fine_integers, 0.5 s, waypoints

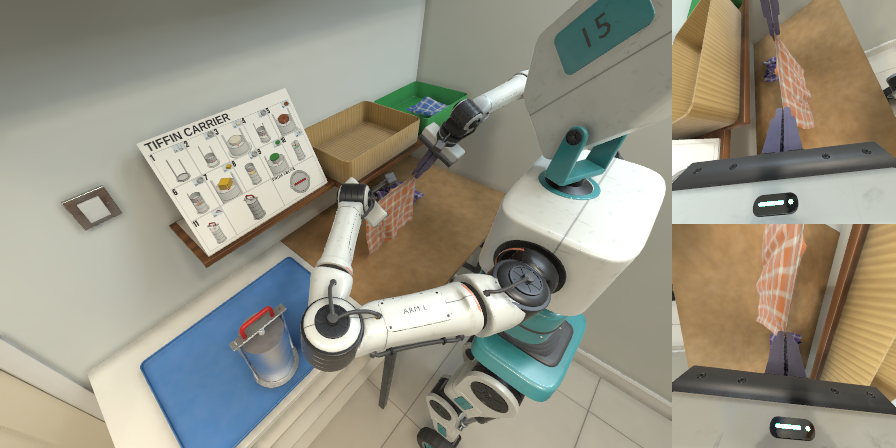R 469 -137 308, 44 0 -90, 90 0 44, 3. L 467 99 313, 33 -65 -68, -90 0 -44, 2. Base. Camera 30 641 900, 54 -49 -69, -70 -71 -5
46900,-13747,30784,19670,19736,4599,258,46688,9876,31339,17619,-20860,11531,182,0,0,0

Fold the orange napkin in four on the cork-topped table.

47919,-14090,30586,18580,18652,5951,324,47729,10404,31005,17207,-21887,13423,288,0,0,0
